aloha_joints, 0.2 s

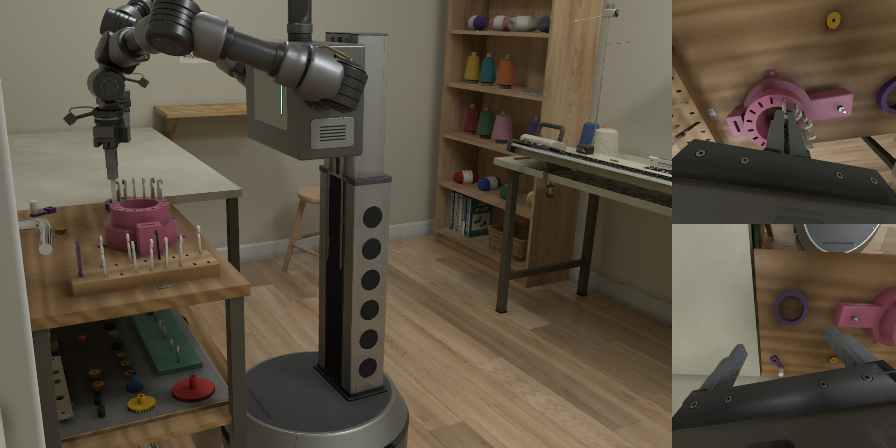R joints 130 44 -126 119 -71 21 146, 458 -329 219, 0 0 -100, -24 97 0, 110. L joints 112 -7 -113 81 -68 25 -26, 528 -24 169, 0 0 -100, -41 -91 0, 3. Torso joints 682. Base. Camera 807 1631 531, -45 -85 -29, -88 47 2
[1.947, -0.115, -1.973, 1.407, -1.185, 0.438, -0.461, 0.03, 2.274, 0.767, -2.204, 2.085, -1.236, 0.366, 2.555, 1.00, 0.682, 0.000, 0.000, 0.000]

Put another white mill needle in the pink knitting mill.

[1.918, -0.119, -1.985, 1.406, -1.171, 0.411, -0.458, 0.00, 2.274, 0.768, -2.205, 2.085, -1.236, 0.366, 2.554, 1.00, 0.682, 0.000, 0.000, 0.000]
